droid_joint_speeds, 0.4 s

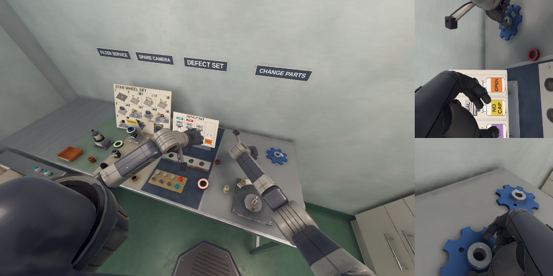R joints -11 45 -41 45 -16 -70 118, 655 -33 907, 37 22 -90, 51 -86 0, 36, tips 15 12 124, 15 82 125, 6 44 75, -10 40 66, -22 39 60. L joints 71 51 -90 113 31 -61 -19, 513 238 1053, 42 38 -83, -67 74 0, 35, tips 15 -22 125, 24 -72 125, 7 -72 125, -10 -40 66, -21 -39 60. Torso joints 714. Base. Camera 110 26 1575, 65 21 -73, 31 -95 0

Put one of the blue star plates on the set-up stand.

[0.00, 0.00, 0.00, -0.02, -0.01, 0.02, 0.01, 0.67, 0.001, 0.013, 0.000, 0.000, -0.011, 0.000, 0.000, 0.000, 0.000, 0.000, 0.000, 0.000, 0.000, 0.000, 0.000, 0.00, 0.00, 0.00, 0.00, 0.00, 0.00, 0.00, 0.64, 0.000, 0.000, 0.000, 0.000, 0.000, 0.000, 0.000, 0.000, 0.000, 0.000, 0.000, 0.000, 0.000, 0.000, 0.000, 0.000, 0.000, 0.000, 0.000]
